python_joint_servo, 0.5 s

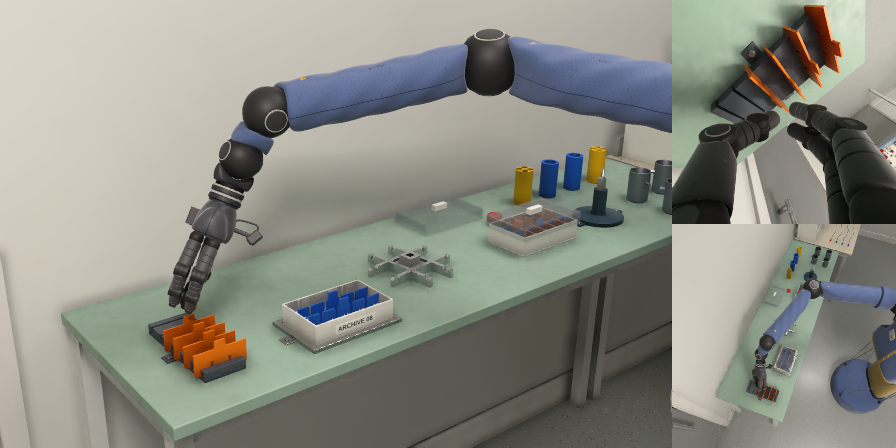R joints 95 12 -102 67 -50 19 38, 977 171 94, 11 52 -85, -45 79 42, 10, tips 0 -17 176, 15 16 178, -15 15 178. Torso joints 637. Base. Camera 27 1232 794, 48 -79 -37, -86 -52 -1
arm.servo_j([1.651, 0.215, -1.780, 1.176, -0.876, 0.326, 0.655])
arm.gripper.move(0.010)
arm.move_thumb(0.000, -0.017, 0.176)
arm.move_index(0.015, 0.016, 0.178)
arm.move_middle(-0.015, 0.015, 0.178)
torso.move(0.637)
base.move(0.000, 0.000, 0.000)

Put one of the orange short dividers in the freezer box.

arm.servo_j([1.625, 0.214, -1.783, 1.174, -0.856, 0.297, 0.647])
arm.move_middle(-0.015, 0.016, 0.178)
base.move(0.000, 0.000, 0.001)
